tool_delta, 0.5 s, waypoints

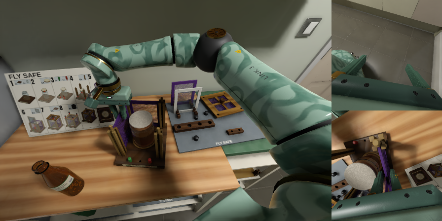R -174 353 335, 0 100 0, -100 0 5, 20. L -223 883 -388, 32 71 -63, -93 13 -34, 110. Base. Head -27 44. Camera 1350, 0 70 72, 100 0 0

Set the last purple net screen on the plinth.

R493495458500500504500 B500500500
